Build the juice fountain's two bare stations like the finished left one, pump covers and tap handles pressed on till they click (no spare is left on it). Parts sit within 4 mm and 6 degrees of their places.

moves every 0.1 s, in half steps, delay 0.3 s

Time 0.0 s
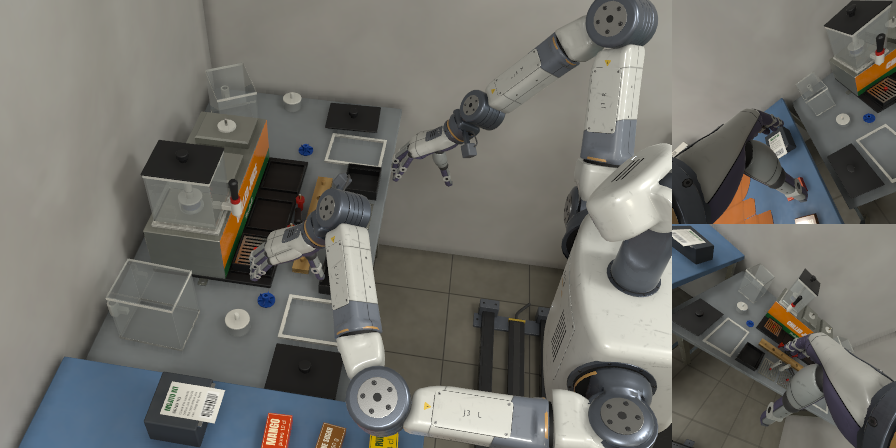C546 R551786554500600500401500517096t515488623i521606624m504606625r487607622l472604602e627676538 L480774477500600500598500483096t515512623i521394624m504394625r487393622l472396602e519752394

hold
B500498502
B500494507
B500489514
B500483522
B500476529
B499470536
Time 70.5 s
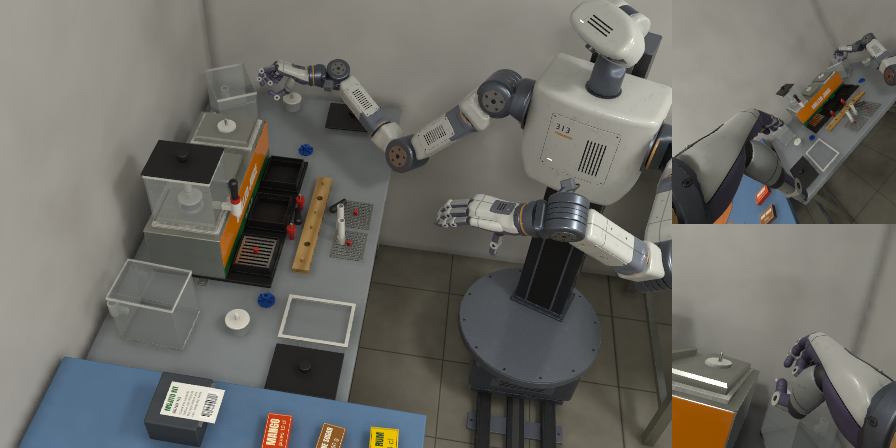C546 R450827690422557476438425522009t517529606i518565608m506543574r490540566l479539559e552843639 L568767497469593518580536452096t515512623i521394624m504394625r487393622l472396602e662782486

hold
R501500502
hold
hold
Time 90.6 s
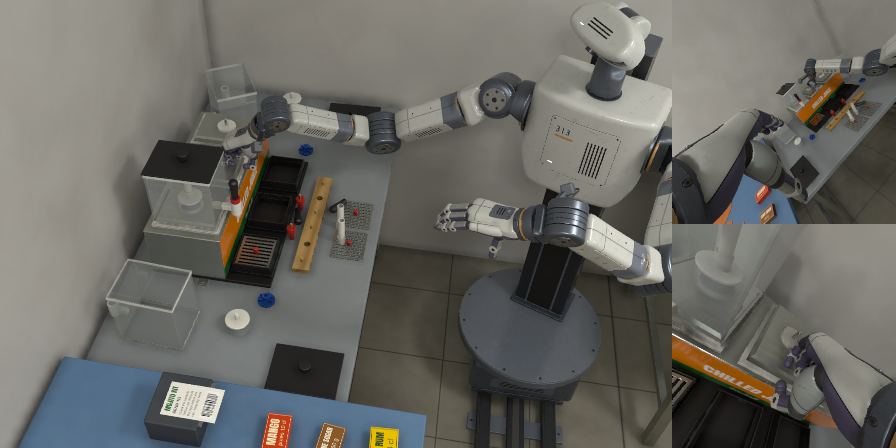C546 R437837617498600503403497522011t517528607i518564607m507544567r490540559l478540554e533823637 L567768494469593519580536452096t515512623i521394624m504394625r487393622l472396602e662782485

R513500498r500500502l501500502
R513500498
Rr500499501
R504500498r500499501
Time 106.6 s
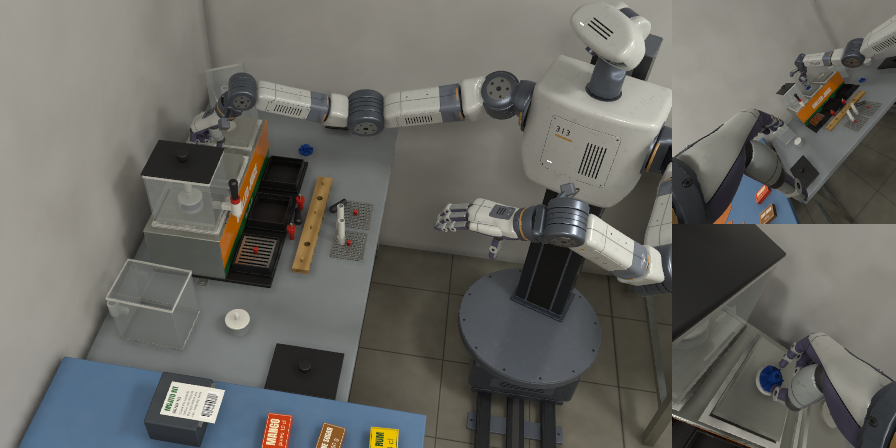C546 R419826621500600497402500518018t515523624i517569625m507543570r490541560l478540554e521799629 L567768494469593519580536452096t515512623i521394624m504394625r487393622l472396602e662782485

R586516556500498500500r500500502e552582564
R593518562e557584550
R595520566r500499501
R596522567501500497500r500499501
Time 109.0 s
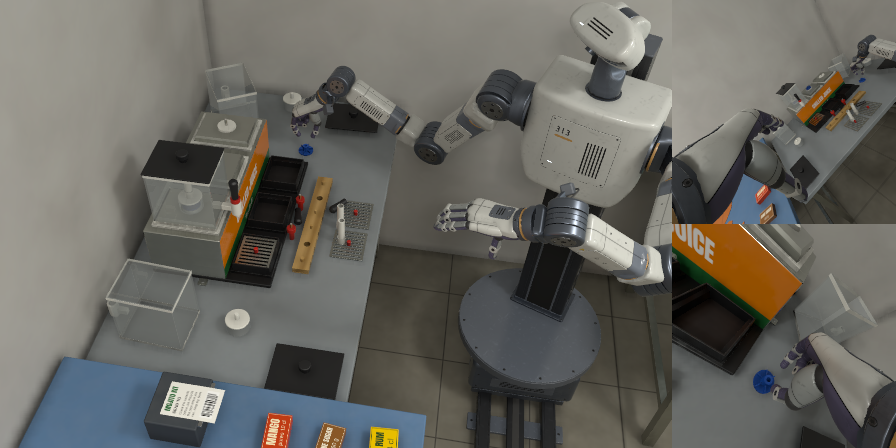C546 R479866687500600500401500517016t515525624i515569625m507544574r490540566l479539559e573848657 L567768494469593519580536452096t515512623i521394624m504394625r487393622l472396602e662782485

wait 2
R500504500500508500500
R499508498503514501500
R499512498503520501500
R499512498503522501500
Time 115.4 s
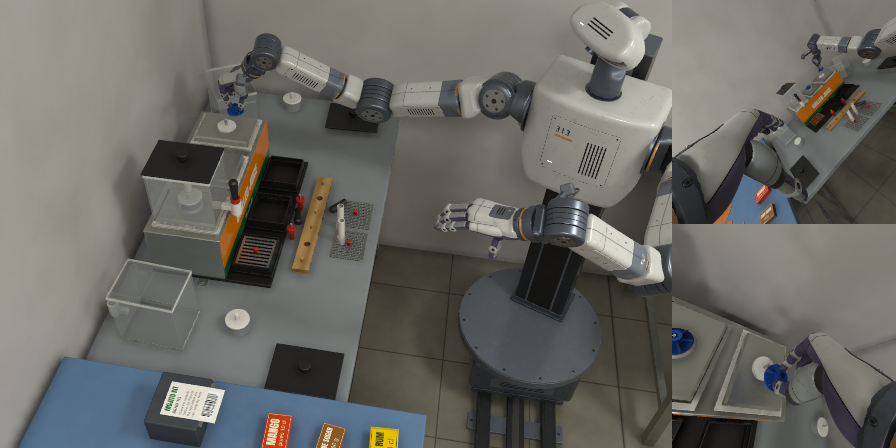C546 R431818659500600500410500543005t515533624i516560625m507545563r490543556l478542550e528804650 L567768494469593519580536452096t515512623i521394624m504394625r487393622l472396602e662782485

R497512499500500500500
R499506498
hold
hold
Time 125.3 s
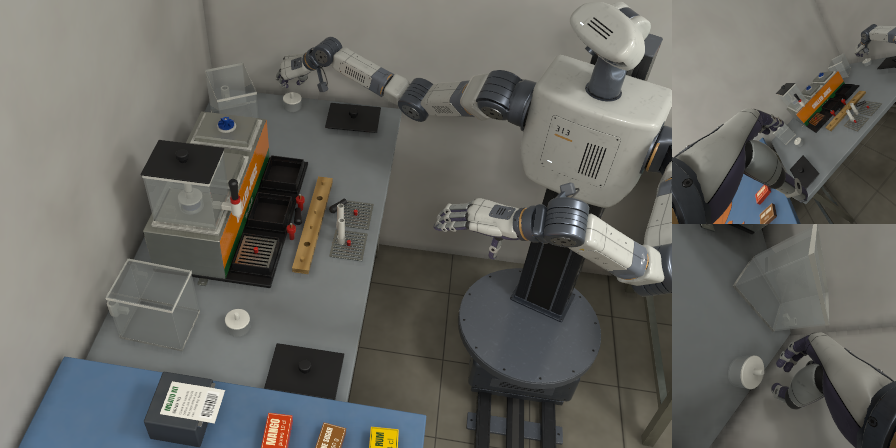C546 R467859742494585553400499491025t514527624i523566625m506567625r490540566l478539560e562825677 L567768494469593519580536452096t515512623i521394624m504394625r487393622l472396602e662782485

hold
R499522498501500497500
R499542498
R499556498
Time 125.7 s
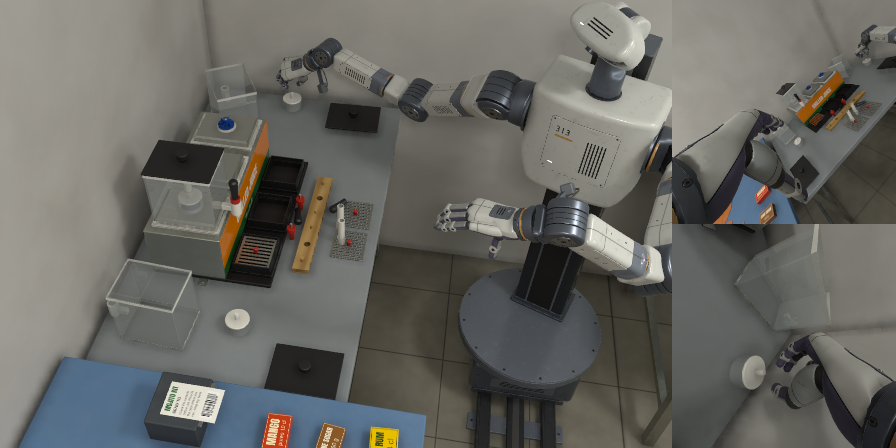C546 R467860742494585553400499491025t514527624i523566625m506567625r490540566l478539560e562825677 L567768494469593519580536452096t515512623i521394624m504394625r487393622l472396602e662782485

R499554498
R500536500
R500518500
R503512501499500498500i501502501
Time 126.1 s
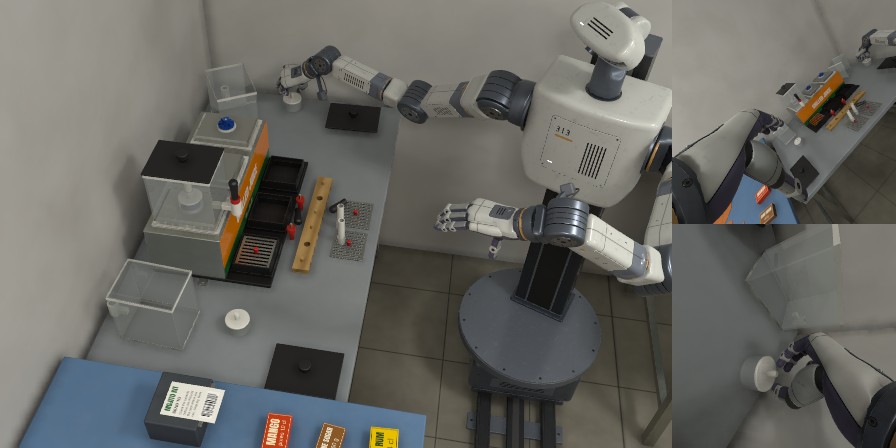C546 R467868742495584553400500491025t514527624i523567625m506567625r490540566l478539560e561826676 L567768494469593519580536452096t515512623i521394624m504394625r487393622l472396602e662782485

hold
R501512502i502502501
Ri502503501
hold
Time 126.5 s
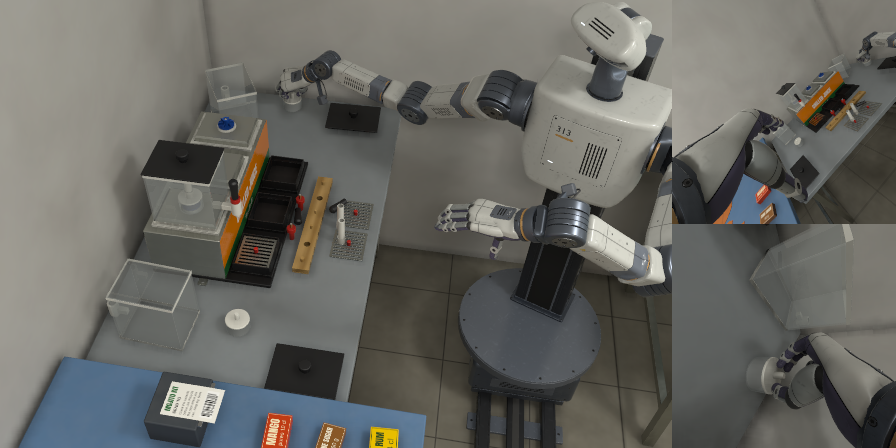C546 R467870742494584554400499491024t514527624i522565625m506567625r490540566l478539560e560826675 L568768494469593519580536452096t515512623i521394624m504394625r487393622l472396602e662782485

Ri502504501
Ri502505501
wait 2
Rt501504501i501498501m500495500
Ri501497501
Rt500504501m500495500
Rt500506500i500495500m500494500
Rt500506500i500494500m500495500
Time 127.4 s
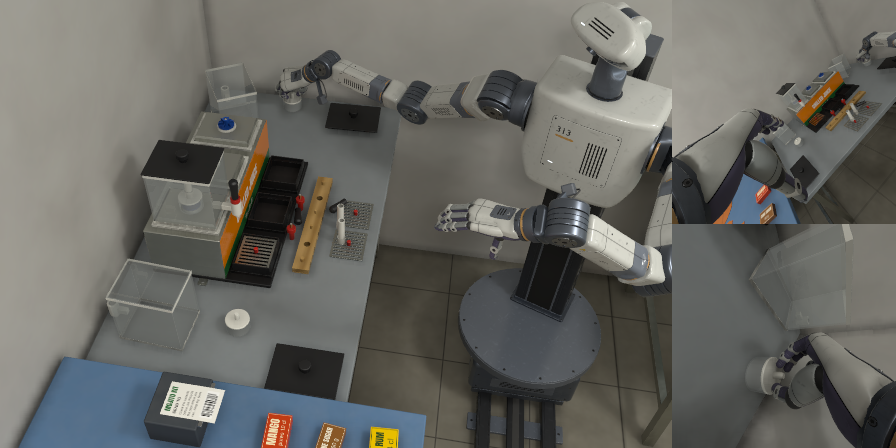C546 R467870742494584554400499491023t515527624i523565625m506566626r490540566l478539560e560826675 L568768494469593519580536452096t515512623i521394624m504394625r487393622l472396602e662782485

Rt500507500i500494500m500494500
Rt500501499i501493499m500494499
R505516502i501492499m500494500
Ri501492499m500499500
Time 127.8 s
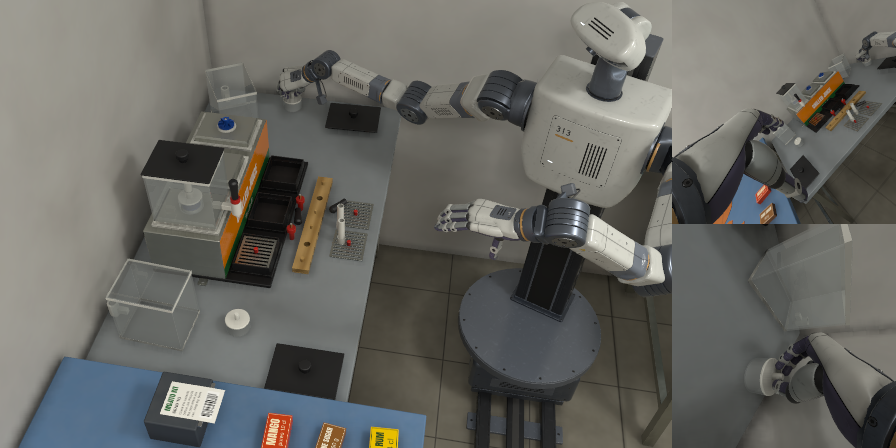C546 R466869742494584554400499491012t515533625i523562626m506559626r490540566l478539560e560826675 L567768494469593519580536452096t515512623i521394624m504394625r487393622l472396602e662782485

Ri500492499
Rt500509498i500500499m500498498
Rt501516496i499501499m499495498r500500497l501501498
Rt502520494i499500499m499493497
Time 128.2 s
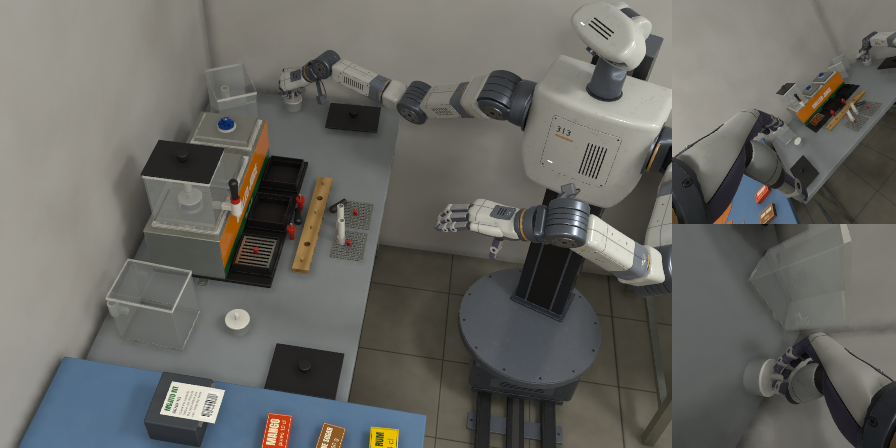C546 R466869742494584554400499491007t515531625i524554626m507553626r490540566l478539560e560826675 L567768494469593519580536452096t515512623i521394624m504394625r487393622l472396602e662782485

Rt503518495m499495498l501501497
R502506504t503516495i500497499r500500497
R502490504t503515495l500500498
R501478502m500494497r500500497l500500498
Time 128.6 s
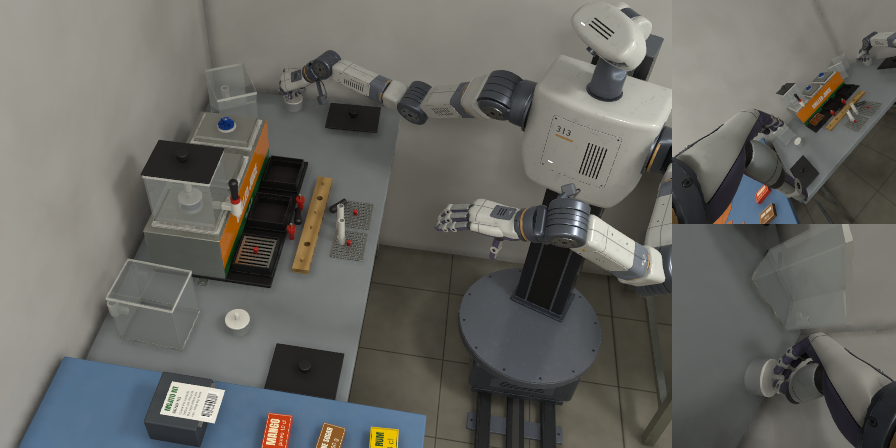C546 R467870741495584553400499491005t514533625i523553625m506553625r490540564l479540558e560826675 L568768494469593519580536452096t515512623i521394624m504394625r487393622l472396602e662782485

R500468500t501512496m500495497r500500497l500500498
R500472500t500508498l500500498
R500482500r500501497l500501498
Rm500495498l500501498
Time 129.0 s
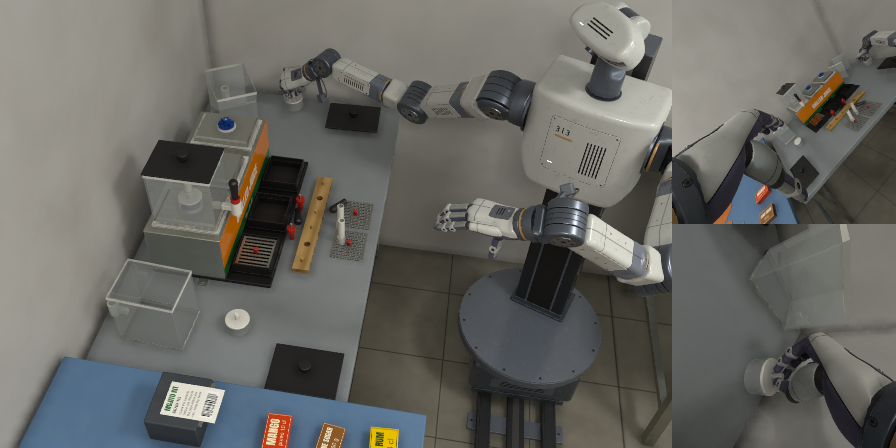C546 R467868742495585553400500491003t516536624i524555625m506553625r491540561l479540556e561826676 L567768495469593519580536452096t515512623i521394624m504394625r487393622l472396602e662782485

Ri499496499l500501498
Rr499501499l500501498
R500496500
R501480497
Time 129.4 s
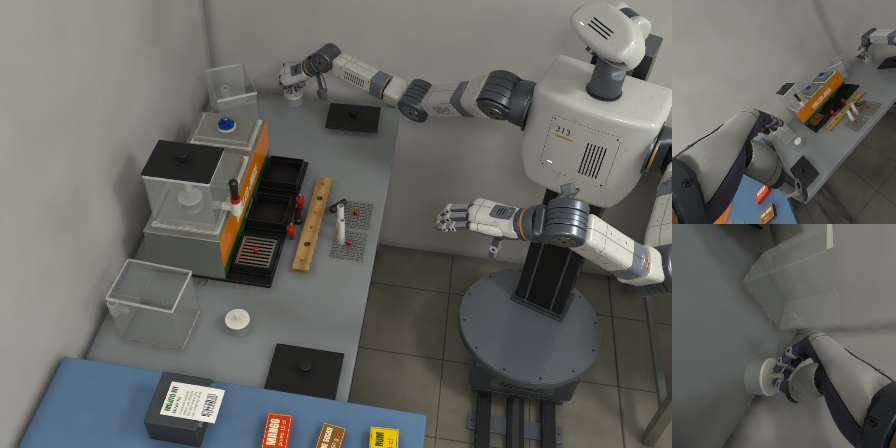C546 R467864742495585553400500491004t516535624i524555625m506553625r491541558l479541553e561826676 L567768494469593519580536452096t515512623i521394624m504394625r487393622l472396602e662782485

R498462492t499509497r500501499
R497456479500498500500
R496456464500496500500
R494456441498494501500
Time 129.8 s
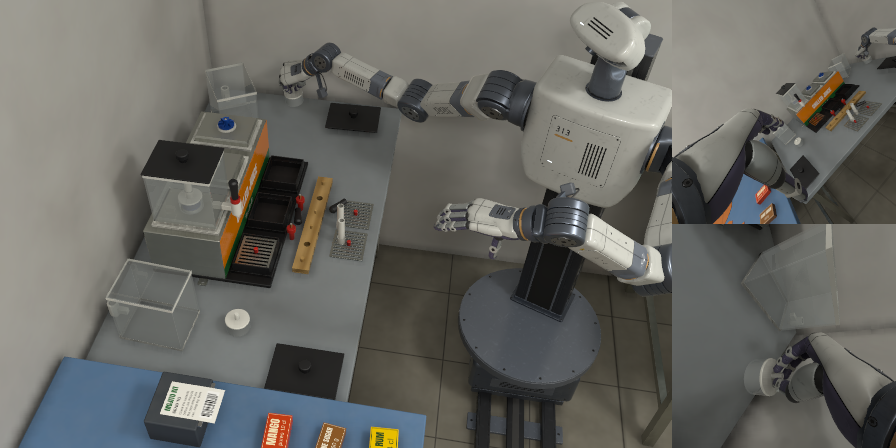C546 R467863742495585553400500491004t516535624i524555626m506553625r490542557l478542551e561825676 L567768494469593519580536452096t515512623i521394624m504394625r487393622l472396602e662782485

R489450421498494501500
R487446407496492502500
R487444402496492502500t500511497m500494497r500501500
R482442402496492502500t500512496i498495498m499493496
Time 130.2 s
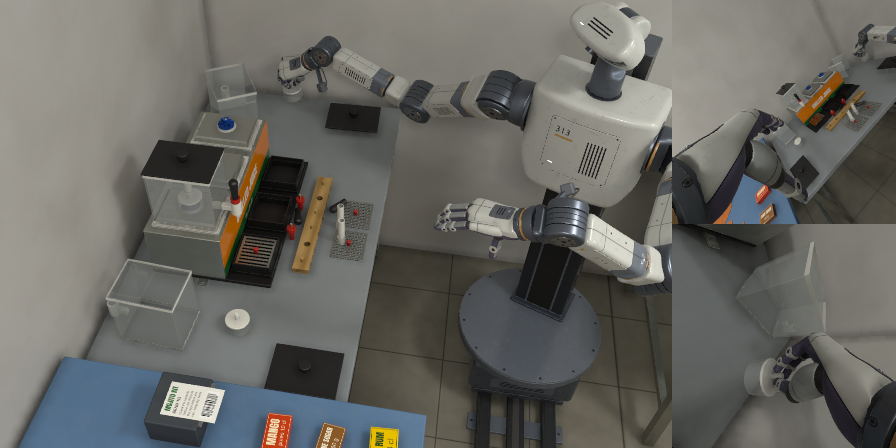C546 R466854735494585553401500489004t515535624i524555626m506553625r490542556l478542551e563827676 L567768494469593519580536452096t515512623i521394624m504394625r487393622l472396602e662782485

R479442404498492501500t500513496
R473442405498492501500
R466442405498492501500t500510497m500494497
R457444410496492502500t500508497i499496498m500495497
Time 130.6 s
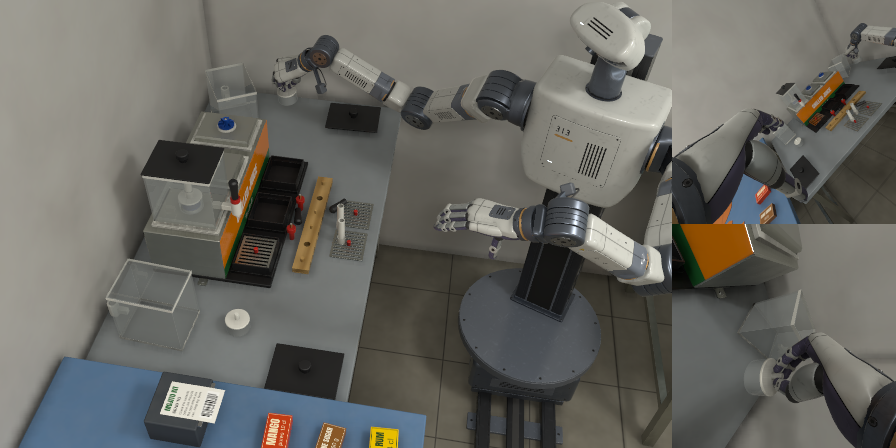C546 R463843716490585551401498484004t515535624i524555626m506553625r490543556l478542551e563830673 L567768494469593519580536452096t515512623i521394624m504394625r487393622l472396602e662782485

R452444412496492502500
R444444414496490502500
R441446417498492501500i500497499m500495498
R436448420498492501500
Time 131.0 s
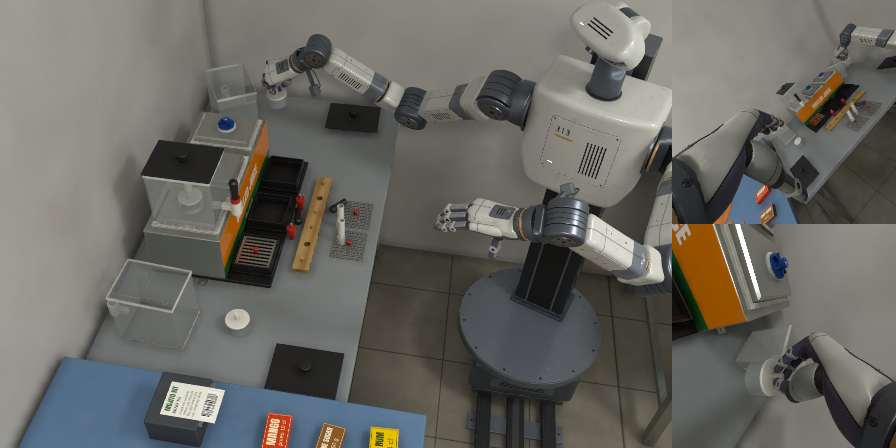C546 R457832697486586550402497478004t515535624i523555625m506553625r490543556l478542551e557828671 L567768494469593519580536452096t515512623i521394624m504394625r487393622l472396602e662782485

R432448422496492502500
R429448425496492502500
R431450424496492502500t500510498i499496499m500494497
R439456432499494503500t500511497i498495499m500493497
